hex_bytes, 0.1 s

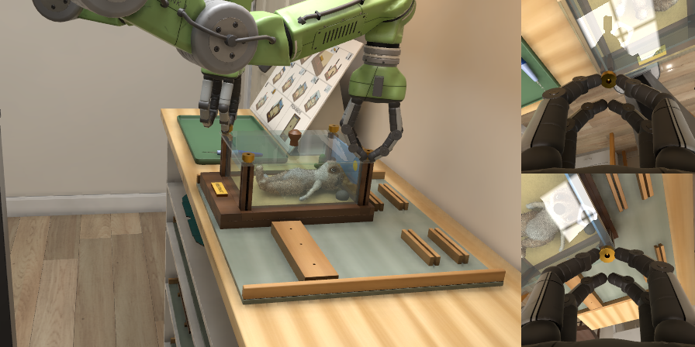R 206 317 1011, -1 100 -6, 98 0 -18, 15, tips 18 -16 147, 18 15 146, -18 7 144, -18 -10 145. L -59 316 1137, -6 100 1, -20 0 -98, 15, tips 19 16 146, 18 -15 147, -18 -8 144, -18 8 143. Base. Camera 455, 2 34 94, 100 -7 0

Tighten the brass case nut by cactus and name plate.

800800800800800800FFC7FF80C8008008008008007F38048008128027FA7EE7FF7F97F7877FFE7F67E57FC80D8257F480082B7F58007DC7F3800800800
